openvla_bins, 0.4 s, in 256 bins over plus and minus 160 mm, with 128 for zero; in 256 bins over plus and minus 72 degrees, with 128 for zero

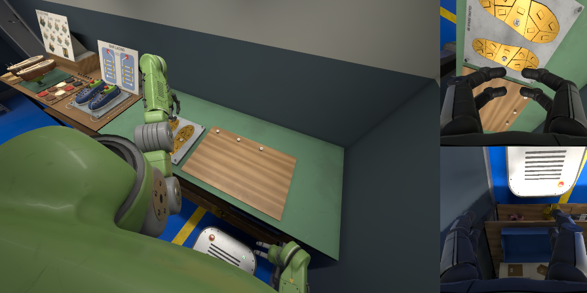R 240 507 681, 0 58 81, -89 -37 26, 126, tips 18 -74 147, 18 74 147, -18 74 147, -18 -74 147. L -240 -155 767, 5 59 81, 13 -81 58, 22, tips 18 19 130, 18 -19 131, -18 -19 130, -18 19 131. Base. Head 27 54. Camera 1535, 0 -58 -81

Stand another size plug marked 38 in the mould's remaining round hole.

done
